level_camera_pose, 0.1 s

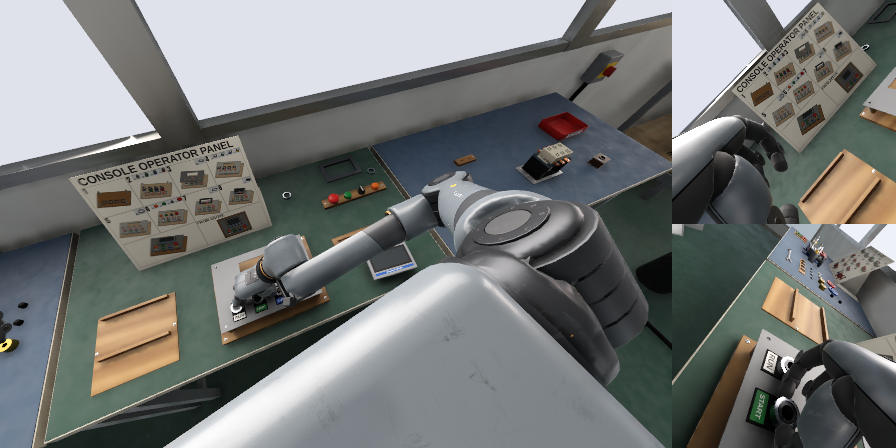R -207 658 185, -1 100 -1, -98 -1 -18, 12, tips 15 27 107, 26 65 109, 6 45 64, -14 42 57. L -530 424 29, 0 100 0, 14 0 -99, 19, tips 18 -21 108, 26 -70 109, 6 -44 75, -13 -40 67. Base. Head -33 57. Camera 715, 0 84 54, 100 0 0
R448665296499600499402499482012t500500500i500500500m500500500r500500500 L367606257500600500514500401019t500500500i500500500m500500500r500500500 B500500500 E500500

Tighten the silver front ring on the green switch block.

R449665296499600501404499529000t504512496i499488494 Lt501500500
